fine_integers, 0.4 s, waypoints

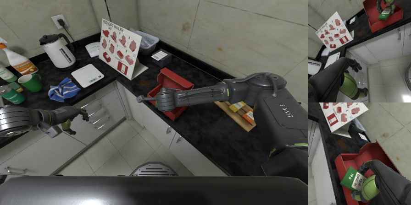R 458 -55 896, 10 -10 -99, 99 -10 11, 55, tips 15 10 124, 24 80 125, 7 80 125, -10 42 56, -22 42 51. L 306 334 929, -8 4 -100, -94 33 8, 57, tips 15 -11 124, 24 -83 125, 6 -83 125, -10 -40 66, -21 -39 60. Base. Head 0 55. Camera 94 2 1412, 57 0 -82, 0 -100 0
45769,-5460,89618,22340,20056,162,5466,1523,1030,12430,2418,7979,12546,659,8012,12527,-1038,4247,5593,-2183,4161,5090,30611,33398,92921,17903,-25282,-1124,5712,1505,-1050,12432,2352,-8258,12546,643,-8267,12496,-1016,-4020,6620,-2102,-3900,5960,0,0,0,23,9602

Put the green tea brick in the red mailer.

50488,-6963,88938,22320,17824,481,4021,1621,3143,12144,2332,6921,12436,617,6900,12302,-1014,4236,5602,-2109,4076,5152,30654,33453,92879,17904,-25279,-1129,5753,1506,-1007,12432,2349,-8274,12547,640,-8283,12499,-1021,-4032,6622,-2073,-3888,5959,5,-18,1,30,9600
